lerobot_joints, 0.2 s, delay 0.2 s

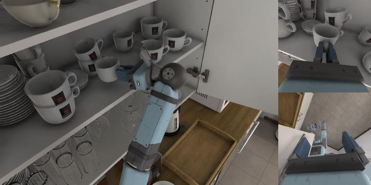R joints 149 30 -129 75 -43 101 -148, 591 -286 129, 0 0 -100, 0 -100 0, 94. L joints 149 61 -95 85 -146 104 44, 467 646 353, 47 86 -21, 87 -48 0, 13. Torso joints 389. Camera -68 591 714, 77 1 -64, -2 -100 -4
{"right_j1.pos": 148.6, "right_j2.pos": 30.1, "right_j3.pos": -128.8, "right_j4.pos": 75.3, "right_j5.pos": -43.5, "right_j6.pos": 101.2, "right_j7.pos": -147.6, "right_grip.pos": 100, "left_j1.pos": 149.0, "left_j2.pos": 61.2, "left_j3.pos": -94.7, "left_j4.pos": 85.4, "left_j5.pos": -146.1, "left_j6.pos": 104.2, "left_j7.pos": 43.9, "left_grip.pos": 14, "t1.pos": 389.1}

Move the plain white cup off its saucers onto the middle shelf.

{"right_j1.pos": 148.6, "right_j2.pos": 30.1, "right_j3.pos": -128.7, "right_j4.pos": 75.4, "right_j5.pos": -43.4, "right_j6.pos": 101.2, "right_j7.pos": -147.4, "right_grip.pos": 100, "left_j1.pos": 145.5, "left_j2.pos": 58.6, "left_j3.pos": -94.5, "left_j4.pos": 89.4, "left_j5.pos": -144.8, "left_j6.pos": 107.3, "left_j7.pos": 50.3, "left_grip.pos": 0, "t1.pos": 389.2}
